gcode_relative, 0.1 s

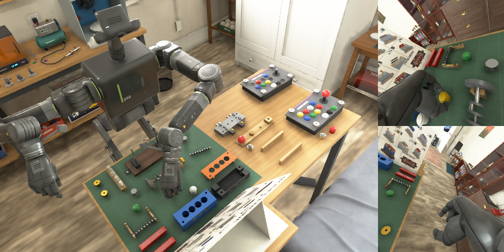R 371 -460 992, 0 0 -100, 95 -30 0, 19, tips 14 23 124, 15 71 126, 6 43 74, -10 41 66, -22 39 60. L 535 -152 826, 0 0 -100, -70 71 -1, 13, tips 15 -26 125, 15 -64 125, 6 -43 74, -10 -40 65, -21 -39 59. Base. Camera 1076 -390 1735, -59 40 -70, 64 77 -10

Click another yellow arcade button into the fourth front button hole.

T1 G91 G1 X0.0 Y0.0 Z0.0 A0.0 B0.0 C0.0 S18.7
T2 G91 G1 X0.2 Y1.0 Z5.9 A0.0 B0.0 C0.0 S0.0
T2 M100 (thumb) -0.1 -2.8 0.0
T2 M100 (index) 0.1 1.9 0.2
T2 M100 (little) 1.0 0.0 -1.5
